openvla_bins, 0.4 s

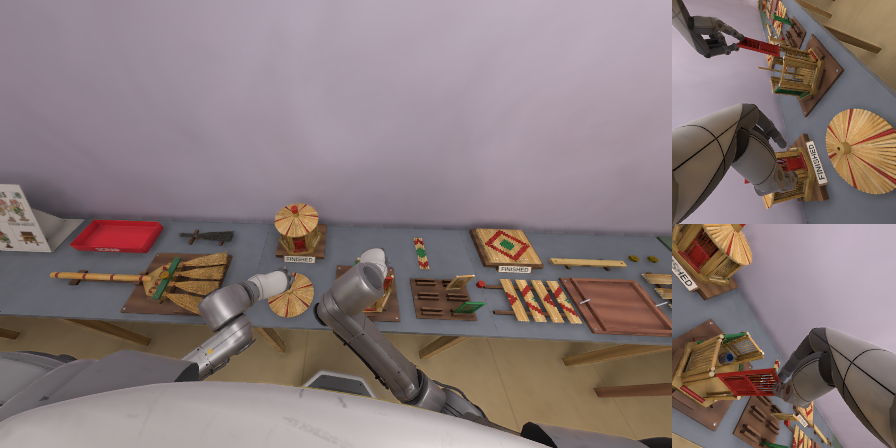R 127 149 641, 46 54 71, 4 -81 59, 0, tips 17 40 134, 18 58 136, 7 48 68, -11 47 60. L -185 174 723, -18 -3 98, -96 21 -17, 25, tips 14 -22 134, 16 -80 135, 7 -47 80, -11 -43 71. Base. Camera 856, 0 -63 -78

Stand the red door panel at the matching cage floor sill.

131 132 133 129 129 125 0 128 128 128 128 128 128 128 128 128 128 128 128 128 128 128 128 128 128 61 128 128 128 128 128 128 128 128 128 128 128 128 128 128 128
